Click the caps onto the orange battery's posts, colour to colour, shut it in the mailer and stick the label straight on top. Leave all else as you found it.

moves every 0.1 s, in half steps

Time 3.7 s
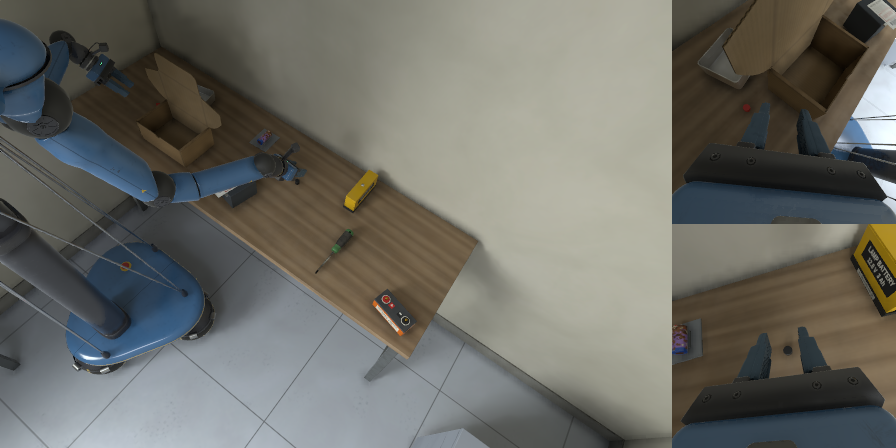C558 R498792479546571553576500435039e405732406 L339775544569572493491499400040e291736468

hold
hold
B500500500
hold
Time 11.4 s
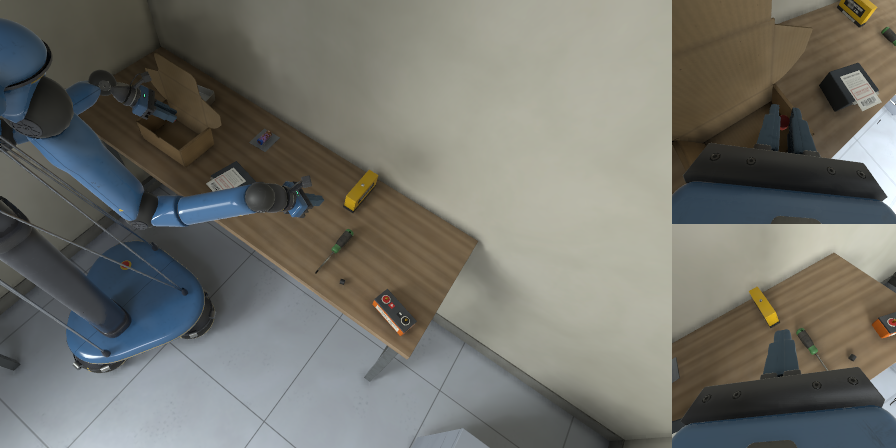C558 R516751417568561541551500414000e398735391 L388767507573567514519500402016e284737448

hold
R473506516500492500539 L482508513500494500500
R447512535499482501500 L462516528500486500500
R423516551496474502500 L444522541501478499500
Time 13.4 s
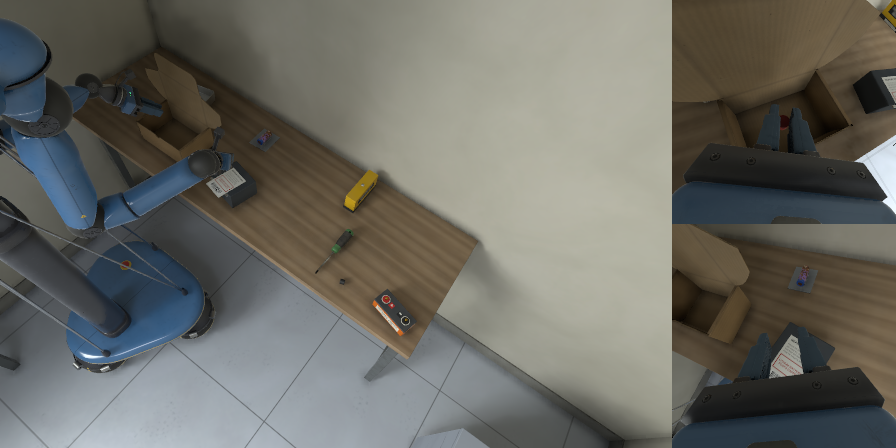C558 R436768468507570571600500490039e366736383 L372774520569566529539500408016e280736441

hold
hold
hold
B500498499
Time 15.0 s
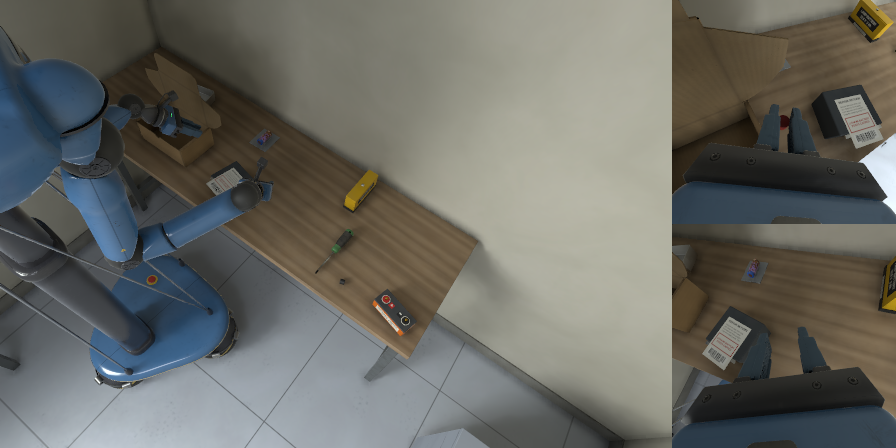C558 R474768440512570571599500483039e395736362 L412774497571566524533500405016e313736426

B506448486
B506445485
B506443485
B506442485
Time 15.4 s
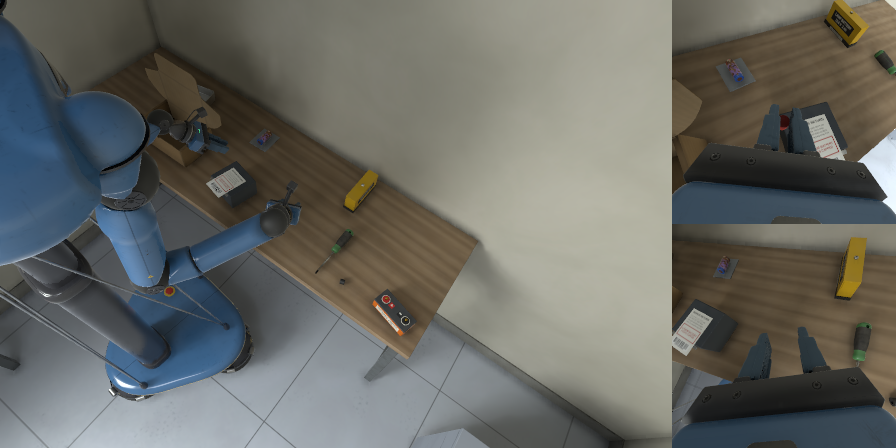C558 R496768421515570570598500479039e414736347 L438774480572566521528500404016e335736414

B507440484
B507438483
B506437483
B506436483
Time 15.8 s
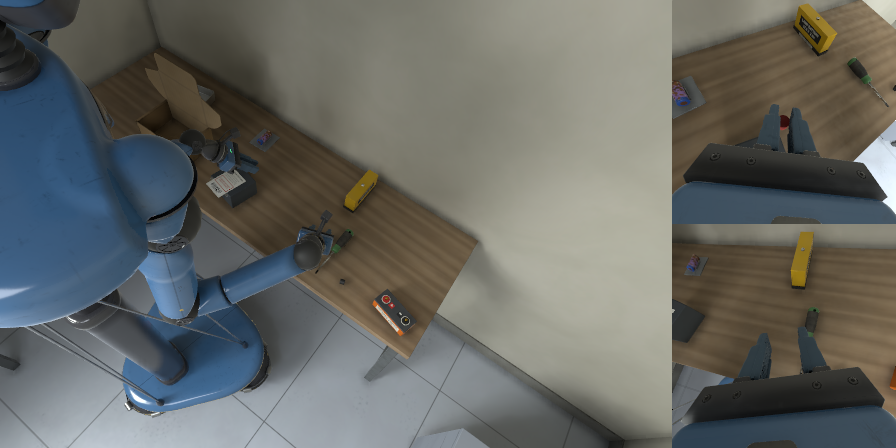C558 R521768398519570569597500474039e434736329 L466774460573566517523500403016e359736400

B507435483
B507435483
B507435482
B507436482
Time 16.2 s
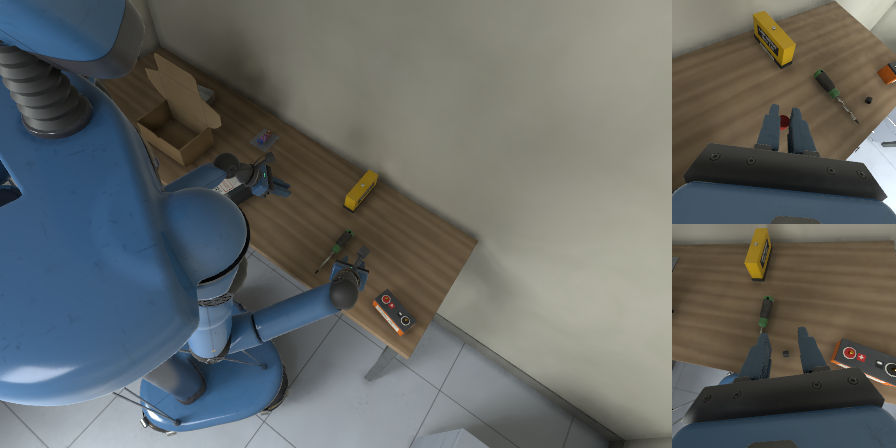C558 R546768373523570568595500469039e455736308 L494774438574566513518500402016e384736383

B507437483
B506438484
B506439484
B506440484
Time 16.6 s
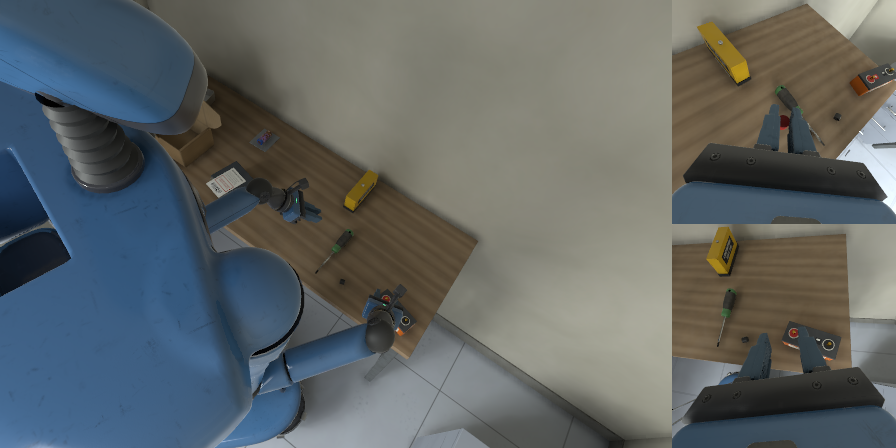C558 R568768348526570567593500464039e474736287 L519774415575566510513500401016e407736366

B506442484
B506444485
B506447486
B506450487
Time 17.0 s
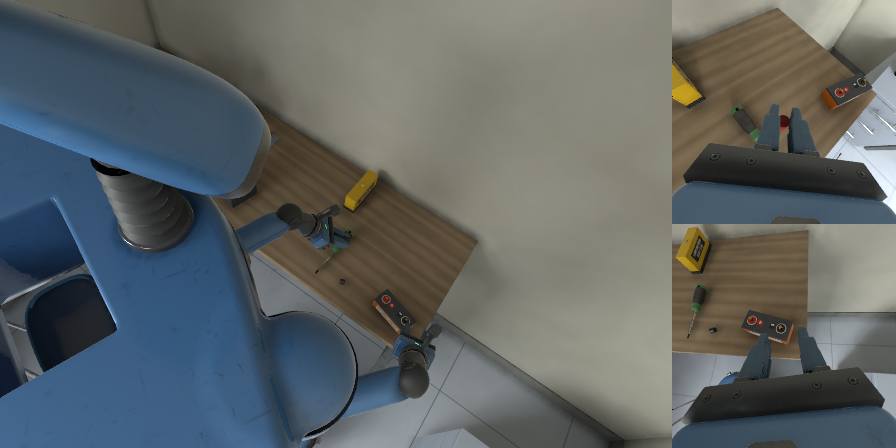C558 R586768324529570566591500460039e490736268 L541774394575566506508500400016e427736350

B505453487
B505456488
B505459489
B504463490
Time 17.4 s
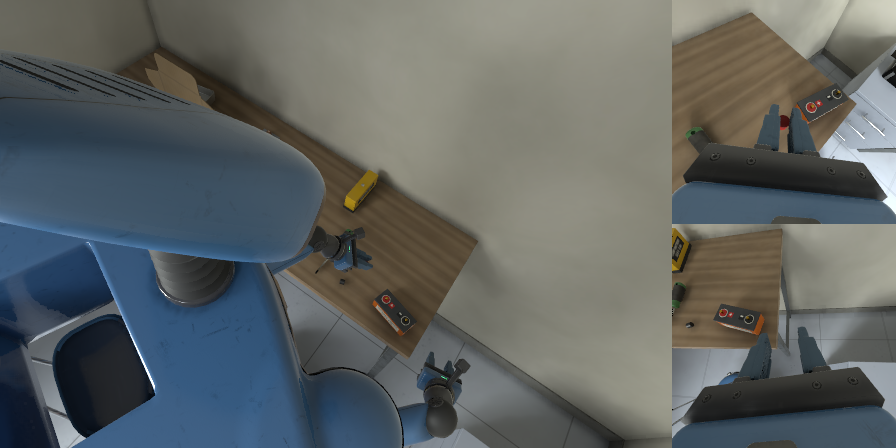C558 R600768305531570565590500456039e503736252 L557774377575566504505500400016e442736336

B503466491
B503470492
B503475493
B503479494
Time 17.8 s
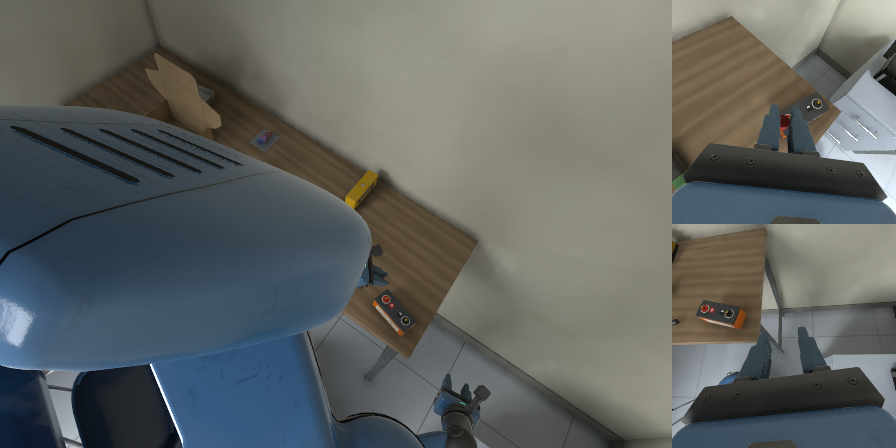C558 R608768292533570564589500454039e510736241 L567774365575566502502500400016e452736327

B502483496
B502487497
B501492498
B501496499
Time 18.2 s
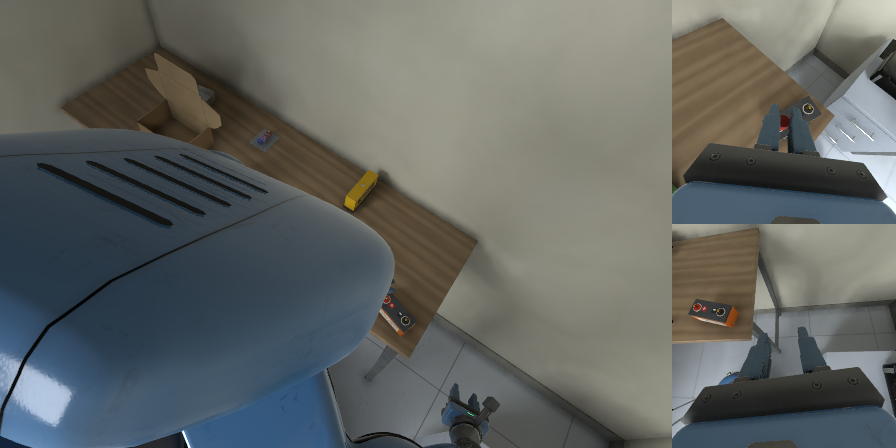C558 R612768287533570564589500453039e514736236 L572774360575566501502500400016e456736322

hold
hold
hold
hold
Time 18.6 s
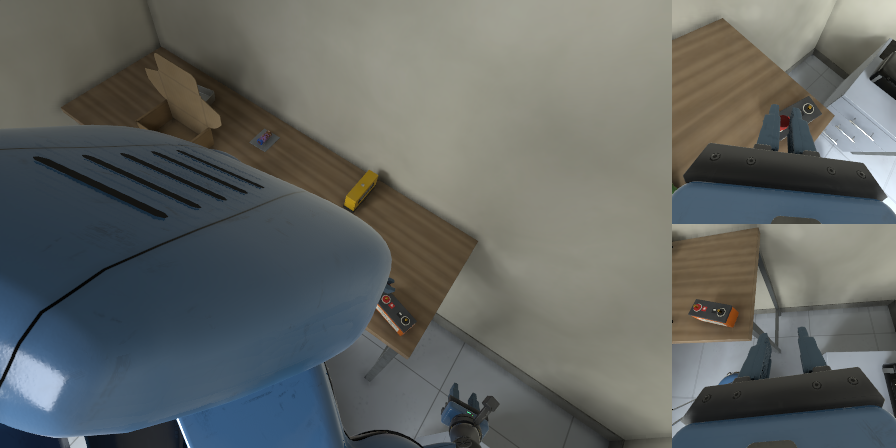C558 R612768288533570563589500453039e514736236 L571774361575566501502500400016e457736322

hold
L511524497500502500500
L521552498500504500500
L523564499
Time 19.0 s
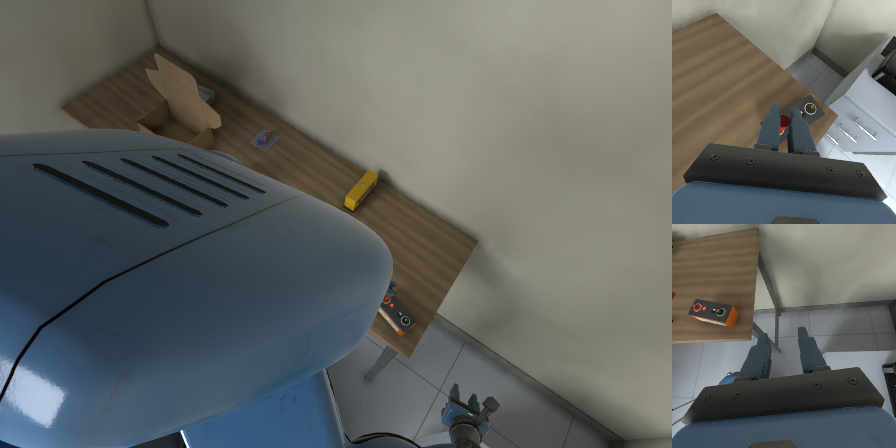C558 R612768288533570564589500453039e514736236 L574782360575566500500500400016e459737324

L514562500500502500500
L507550498
L501536499
L499518499
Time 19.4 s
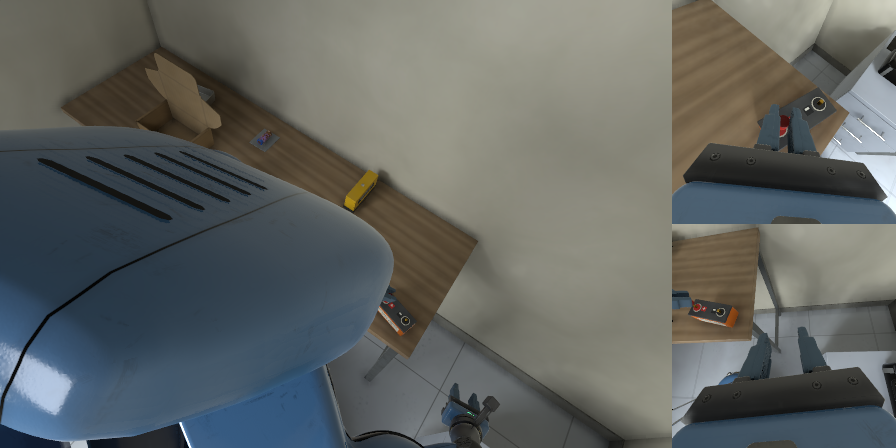C558 R612768288533570564589500453039e514736236 L576792360575566499499500400016e462737325

hold
hold
hold
L497502503
L497504503
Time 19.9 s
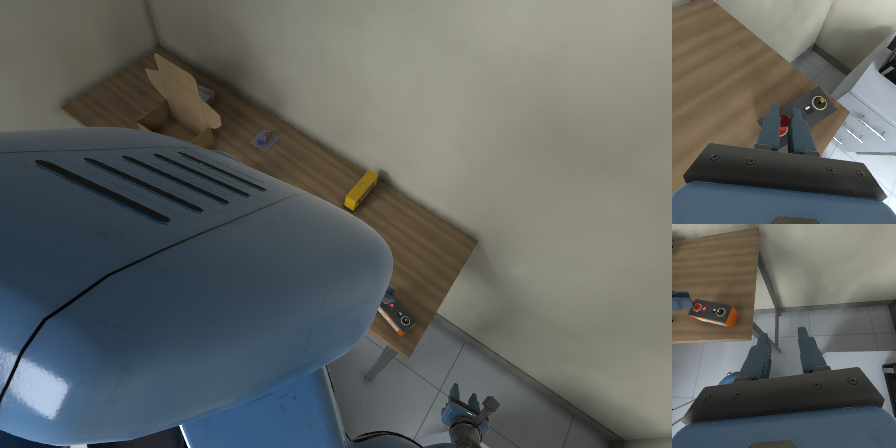C558 R612768288533570564589500453039e514736236 L576792360575566499499500400016e462737325

L497508500
L497510500
L500510500
L500508500
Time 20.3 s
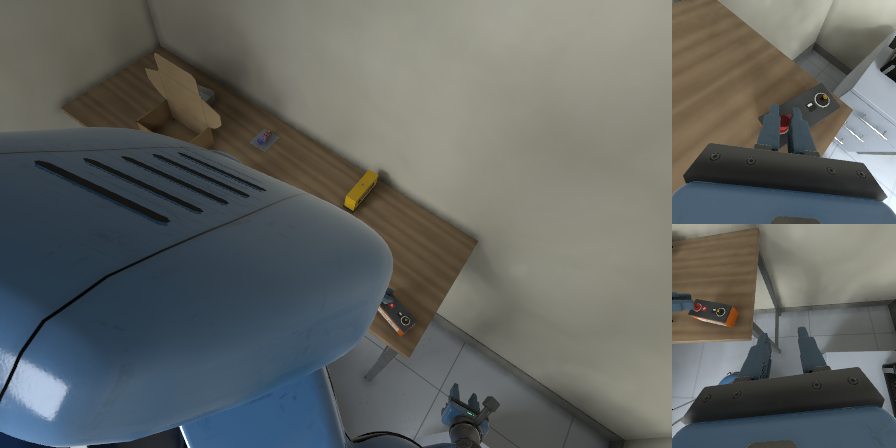C558 R612768288533570564589500453039e514736236 L575794361575566499499500400016e462737325

L500506500
hold
hold
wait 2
L500508500
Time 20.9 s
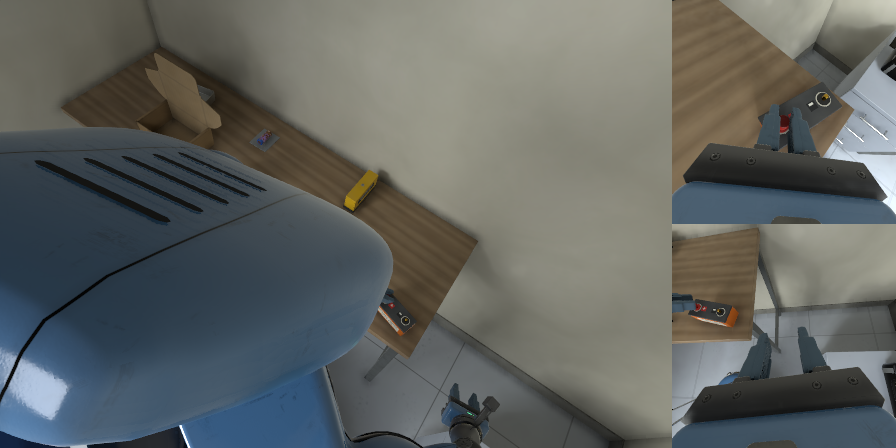C558 R612768288533570564589500453039e514736236 L575795361575566499499500400016e462737325

L500518500
L500522500
L499526499
L497528500
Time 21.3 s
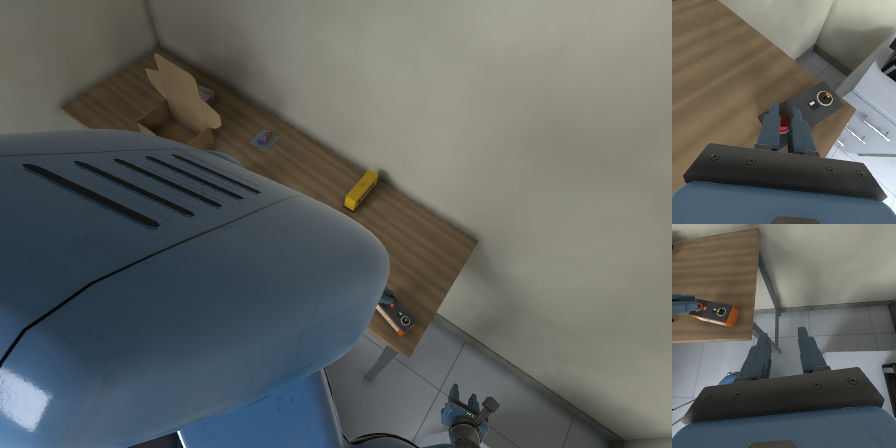C558 R611768287534569564589500454039e514736236 L575797361577564500499500400016e463737326

hold
hold
L499516499
L499506501500500506512
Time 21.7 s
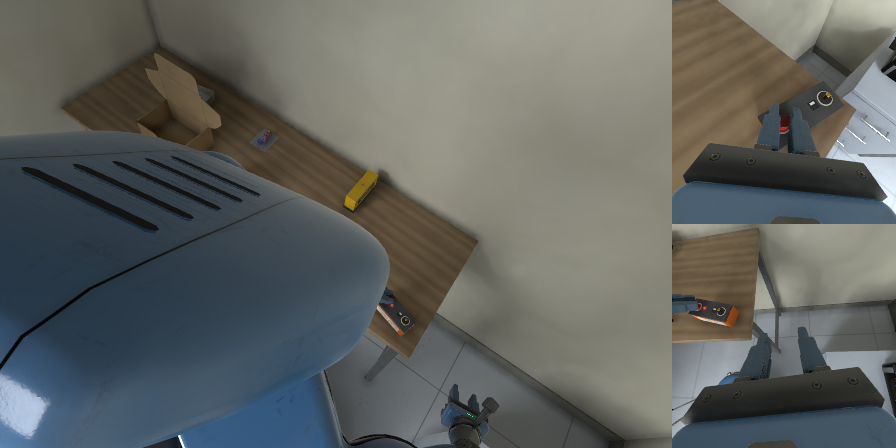C558 R611768287533569564589500453039e514736236 L575797361577564500499500400016e463737325

L499504501
hold
hold
L500500500
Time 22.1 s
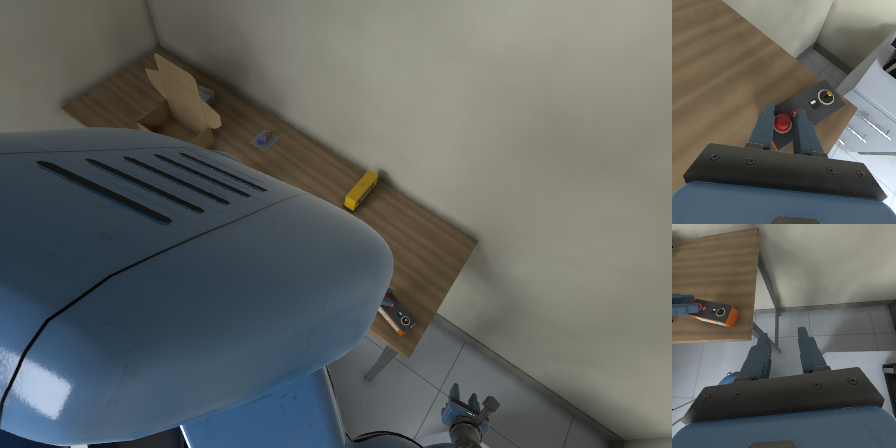C558 R612768288533570564589500453039e514737236 L575797361575566499499500400028e463737326

hold
L499496499499502504511
L493484499503510525500
L483472503508518549500
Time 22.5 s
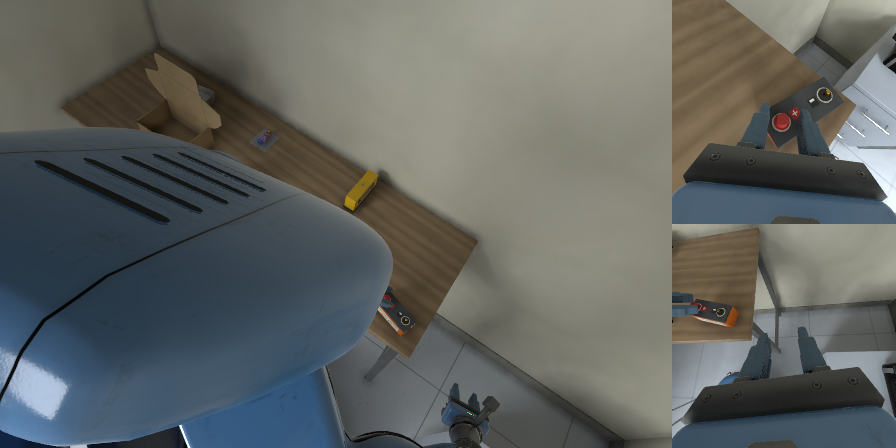C558 R612768288533570564589500453039e514736236 L575796360570572497496501400039e464737326

L458478518511522566500
L431490534514524575500
L409502549513522570500
L397512556510520562500
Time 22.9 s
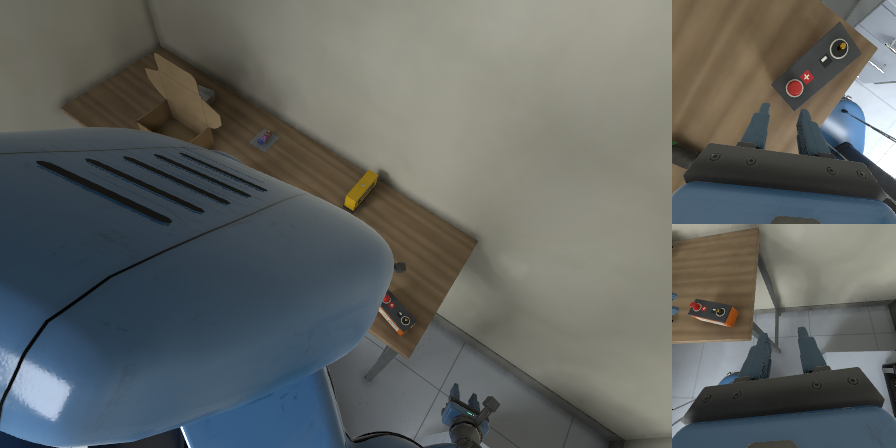C558 R612768288533570564589500453039e514736236 L561793367526597497478503403039e475737332

L399522556507516548500
L412530549505510532500
L443536531503504517500
L472536515
